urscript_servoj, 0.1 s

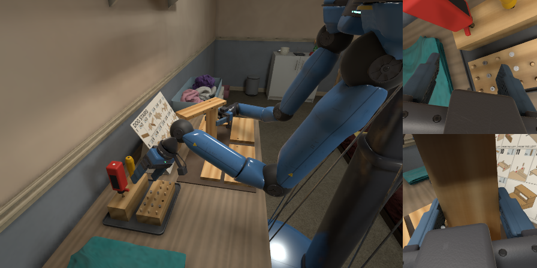R joints 34 15 65 89 -97 -101, 538 -254 159, 44 90 0, 90 -44 0, 72. L joints -1 13 102 -18 -82 -28, 621 272 178, 54 30 -79, -29 -81 -51, 80. Torso joints 712. Base. Camera 254 707 681, 29 -80 -52, -94 -34 0
servoj([0.5855, 0.2571, 1.1262, 1.5453, -1.7009, -1.7624]) # right
rq_move(61) # right
servoj([-0.0246, 0.2291, 1.7836, -0.3192, -1.4294, -0.4885]) # left
rq_move(39) # left
set_torso([0.712])
set_base([0.000, 0.000, 0.0000])

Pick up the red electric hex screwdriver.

servoj([0.5858, 0.2594, 1.1178, 1.5448, -1.6991, -1.7616]) # right
rq_move(88) # right
servoj([0.0113, 0.2260, 1.7788, -0.2637, -1.3778, -0.3742]) # left
set_base([0.000, 0.000, -0.0001])
